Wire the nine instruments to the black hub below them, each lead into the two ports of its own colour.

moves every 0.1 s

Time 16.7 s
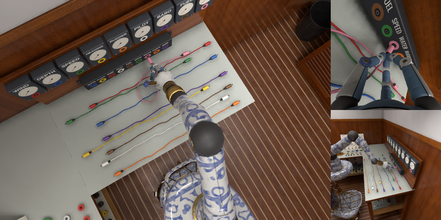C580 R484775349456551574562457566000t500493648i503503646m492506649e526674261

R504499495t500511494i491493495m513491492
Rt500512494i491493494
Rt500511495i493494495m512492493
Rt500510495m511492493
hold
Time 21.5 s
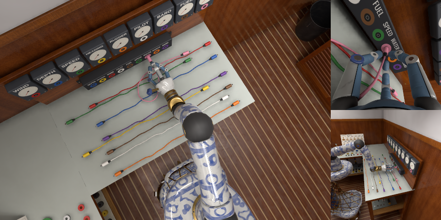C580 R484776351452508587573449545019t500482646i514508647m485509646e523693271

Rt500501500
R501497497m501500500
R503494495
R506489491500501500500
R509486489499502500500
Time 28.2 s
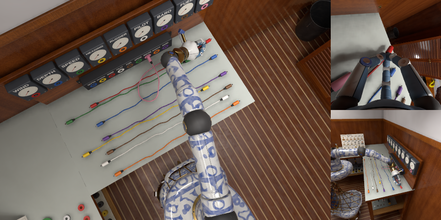C580 R542782380563557553578459452000t500493648i504503648m493505649e524712276

Rt500518490i479487485m521487485
Rt500518489i478487484m522486484
Rt500519489i478486483m523485483
Rt500520488i477486482m524485482
Rt500521487i476485481m525484481
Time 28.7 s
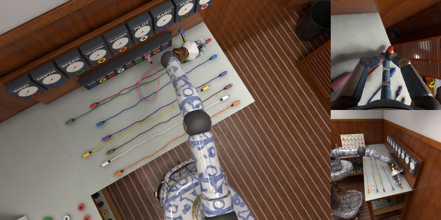C580 R542782380563557553578459452000t500493648i504503648m493505649e524712276

R500499499i475484480m526484480
R498497496501498500500t500518489i478487484m522486484
R495494490501495499500t500516491i481488487m519488487
R490490480502492497500t500514492i484490489m517489489
R485486471504489496500t500513493i485491490m515490490
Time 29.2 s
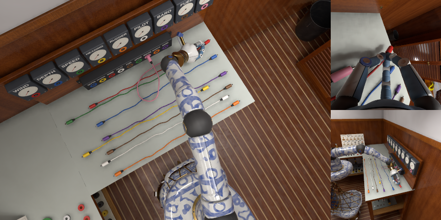C580 R539780376560555558580458457000t500493648i504503648m493505649e523702274

R482483463505486496500
R480481458505484496500i485490490m516490490
R480481456504483496500t500514492i484490489m517489489
R479480456504483497500t500515492i483489488m518489488
R478480455505483497500i482489487
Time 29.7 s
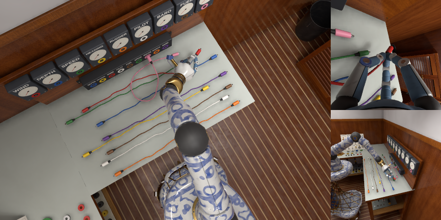C580 R528770356543545578587456477000t500493648i504503648m493505649e516677259

R478480456505484497500t500516491i481488487m519488487
R477481458504484498500
R475483459504484499500i482489487
R471488463503484499500
R464494468502484499500
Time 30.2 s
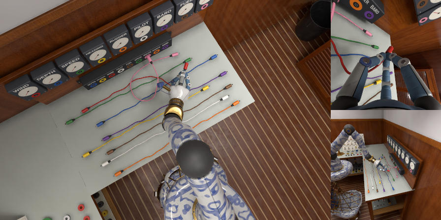C580 R514761334519538591589454500000t500493648i504503648m493505649e516663246

R459501473502484499500m518489488
R456506476502484500500i482489488
R454509477501485500500t500515492
R453509478500485500500
R453509479499485500500t500512494i487492491m514491491
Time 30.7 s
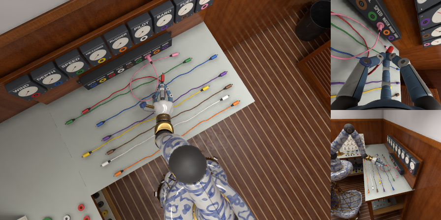C580 R491764321494536593585454524000t500493648i504503648m493505649e511663244

R453510482499486500500t500509496i490494494m510493494
R453511487499486500500
R452511492498486499500
R452512499497486499500t500510495i489493493m511493493
R451511505498487499500t500511494i488492492m513492492
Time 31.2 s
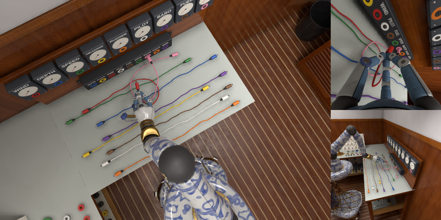C580 R465769316472538588576454545000t500493649i504503648m493505649e504668244

R455511511498487500500t500512493i487491491m514491491
R460510514498487499500t500513493i485491490m516490490
R471508516497488499500t500514492i484490489m517489489
R480506515498490499500t500516492i483489488m518489488
R489503512498493500500
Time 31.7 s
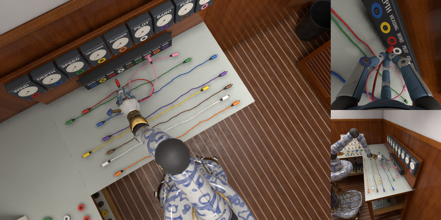C580 R446775322455542579565454561000t500493648i504503648m493505649e502674250

R495501509499496500500
Rt500514493i485490490m516490490
R500500502500499500500t500510495i489493493m512492493
Rt500509495i490493494m510493494
hold
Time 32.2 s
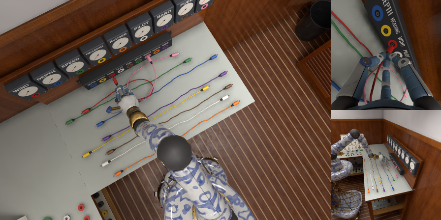C580 R445775324452543577562455564000t500493648i504503648m493505649e504675251

hold
hold
Ri490494494
hold
R499500501500499500500
R499500502499499500500
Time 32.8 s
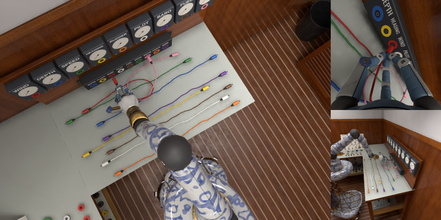C580 R445775325451543576562455565000t500492648i504503648m493505649e504675252

R499501502499499499500
R499500502499499499500
R499500502
R499500503
R498500503
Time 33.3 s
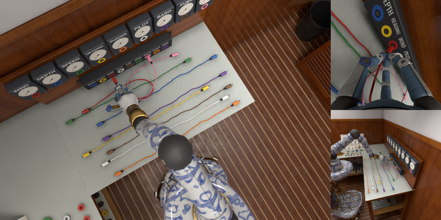C580 R444775326451544575561455566000t500492648i504503648m493505649e504676252

R498500503
R498499503
R499499503
R499500503
R499500502t500511495i489493493m512492493
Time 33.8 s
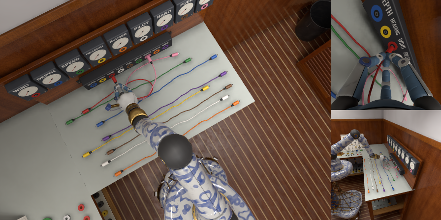C580 R444775327451544575561455566000t500492648i503503648m493505649e504676252

Rt500512494i487492492m514492492
Rt500513494i486491491m515491491
Rt500515492i484490489m517490489
R499500502502500501500t500520489i478486483m523486483
R499501502507501504500t500532477i464479464m537478465
R499502502512502507500t500542462i456474440m545473441
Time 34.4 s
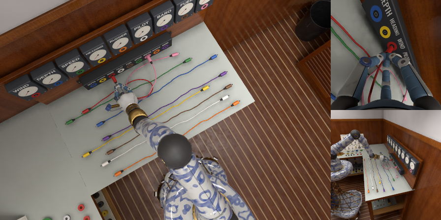C580 R444775327451541577562454564000t500493648i503503648m493505648e503678253

R498503502515503508500i455474439m545473440
R498503503516503509500t500542462m545473440
R498502504516503509500
R497502505515503508500
R497502506510502505500
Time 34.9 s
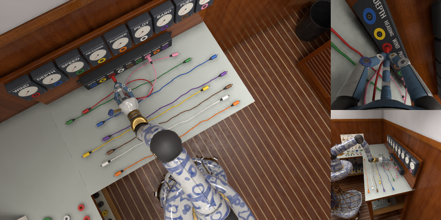C580 R443776327451513586571449548000t500494648i503503648m494505648e497691257

R496501508m545473441
R496499509
R495499510
R493499511
R494500511
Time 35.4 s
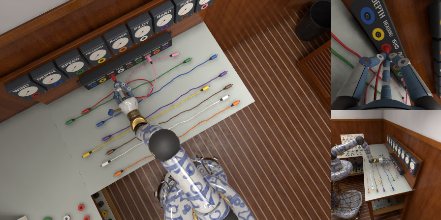C580 R443777329452509587572449546000t500494648i503503648m494505648e496694258

hold
hold
R497499507
R499499504
R500499501
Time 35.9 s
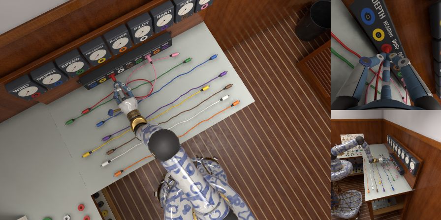C580 R443777328452509587572449546000t500494648i503503648m494505648e496694258

R501499499t500541463i456474440m545473442
R502499499t500531475i464478459m537477460
Rt500509491i487492486m515490486
R501499500t500492499i508504498m495502498
Rt500490499i512507499m492505499
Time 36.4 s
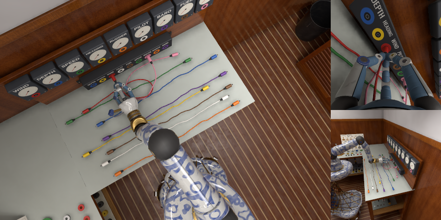C580 R443776328452509587573449546000t500491646i504502645m493504646e496694258

Rt500490501i514508502m491506500
Ri508504501
Rt500499500i502501501m498501500
Rt500501500
R501497497t500502500
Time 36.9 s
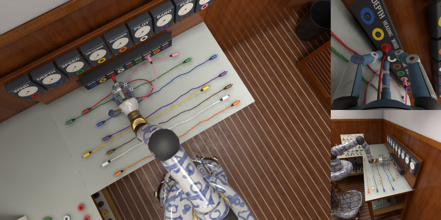C580 R443776328452509587573449546019t500482647i515508647m485509646e496694258

R503494495
R507490491499501500500
R513487489498502500500
R520485490497504499500
R525486495495507497500e508474489
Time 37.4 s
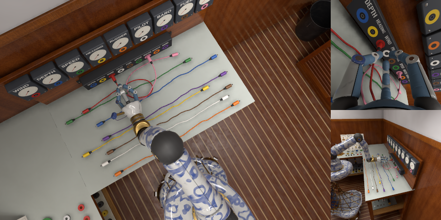C580 R450771323455512588574449545017t500484647i515508647m485509646e499686256

R531489500492511496500
R535491504490514496500
R537492508489515496500
R536493509489515497500
R535494508489516497500
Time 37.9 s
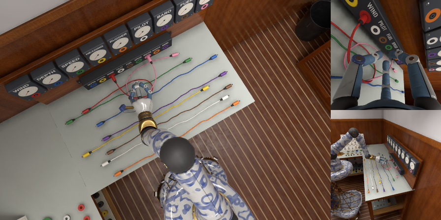C580 R469767326478531593580452535017t500484647i515508647m485509646e505672250

R534495509489517498500
R531496511489517499500
R528498513489517499500
R526501516490517499500
R524502519491517500500
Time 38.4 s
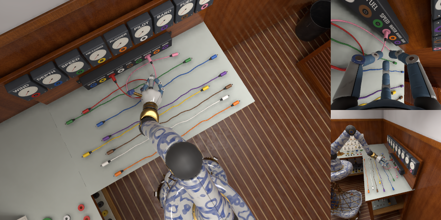C580 R485767333506548588587455518017t500484647i515508647m485509646e509666246

R522504520492517501500
R522504520493518502500
R521504519494518502500
R521504519495519501500
R521505519496519501500
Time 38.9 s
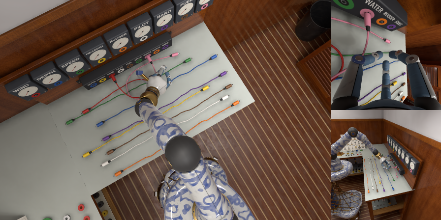C580 R497769343531558575591459494017t500484647i515508647m485509646e509671251

R520507518498519501500
R518510517499519501500
R516514516500519501500
R514517514501519500500
R513518513501519499500
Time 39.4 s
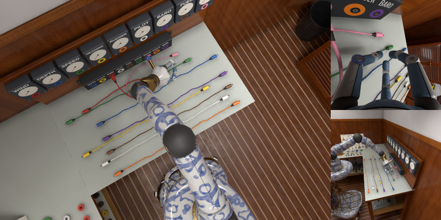C580 R506776350554559560584459464017t500484647i515508647m485509646e507684260

R511517512501517499500
R510515510502515499500
R507511507502510499500
R504507504501506499500
R502503502
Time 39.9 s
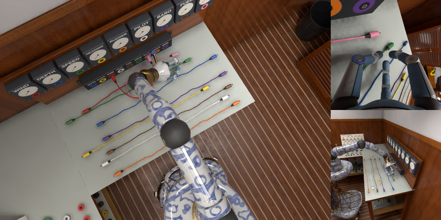C580 R510782354566558548574459447017t500484647i515508647m485509646e505700266

R501501500500501500500
hold
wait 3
R500499501
hold
hold
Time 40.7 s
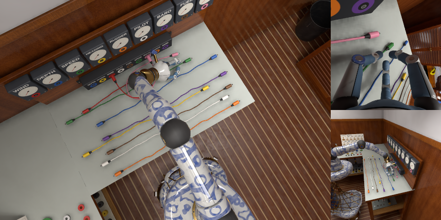C580 R511782354566558548574459447017t500484647i515508647m485509646e505701266

hold
R506502504
R512506509501501500500
R515510511
R514513510
R509511506500500499500
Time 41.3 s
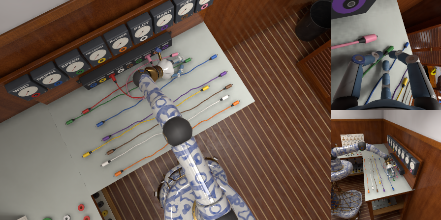C580 R516786358567557548574459446017t500484647i515508647m485509646e508705269

R504508503
R501504501500500500500
R500502500
Rt500498501m500499501
Rt500501501i497499500m501499501
Rt500504501i495498500m503497501
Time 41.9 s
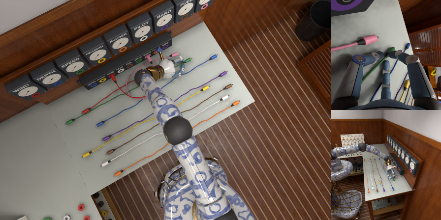C580 R517788359567557548573459446015t500485646i514508647m486509647e508707269

Rm504497500
Rt500505500i495497500m505496500
Rt500505500i495497500m505496500
Rt500505500i495497500m505497500
Rt500506499i495497499m506496499
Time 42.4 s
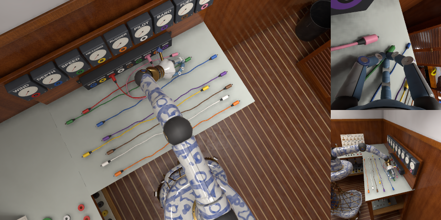C580 R517788359567557548573459446002t500491648i507505647m491506648e508707269

Rt500507499i495497500m506495499
Rt500508498i494496499m503498498
Rt500503498i494496499
Rt500520488i478487483m524485483
Rt500521487i477486481m527483481
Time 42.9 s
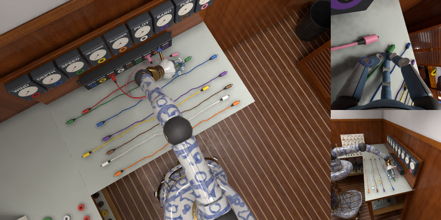C580 R517788359567557548573459446000t500493648i504503648m492506648e508707269

R500500500t500517491i482489486m521486487
R500497500t500512494i488492492m515490492
R500493500t500510496i492494495m511492494
R500487500t500510495
R501483500t500511495i491494494m512492493
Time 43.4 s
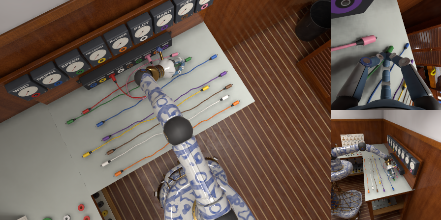C580 R517786359567557548573459446000t500493649i504503648m493505649e508705269

R501488500t500512494i490493493m513492492
Ri489493492m514491491
R500499500t500513493i488492491m515490490
Rt500514492i487491490m516490489
Rt500515492i486491490m518489489
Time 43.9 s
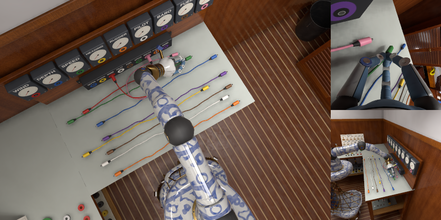C580 R517782359567557548573459446000t500493648i504503647m493505648e509703268

R501498498500498499500t500516491i485490489m519488488
R503496495501495499500i484490488m519488487
R505492490502491498500t500515492i486491490m517489489
R507488486503488497500t500513493i488492492m515490490
R508485482503485497500t500512494i489493493m514491492
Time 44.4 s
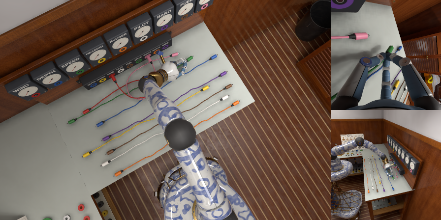C580 R519778355561553559579458456000t500493648i504503647m493505649e509692265

R509483479503483497500t500511494i490493493m513491492
R509484479503483497500i491494494m512492493
R506485479504482497500t500511495
R500487482504482497500
R492489484503482497500t500510495i492494495m511493493
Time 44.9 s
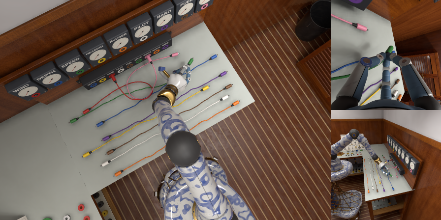C580 R520770345541545579587456480000t500493649i504503647m493505649e510674254

R483491487503481498500
R476492489503481499500
R472492490502481499500i492494495
R470492490502481499500m511492494
R469492490502481500500t500510495m512492493
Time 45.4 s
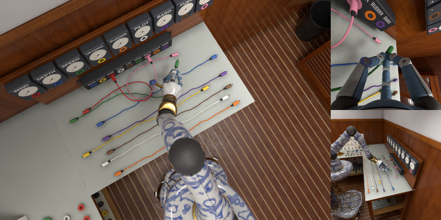C580 R506766340513541590588454508000t500493648i504503647m493505649e511668249

R469492490501481500500t500511494i490493493m513491492
R468494491501480500500t500512493i489492492m515491491
R468498492500480500500t500514493i487492492m516490490
R468507494499480500500t500515492i486491490m517489489
R469514496499481500500t500516492i485490490m518488488
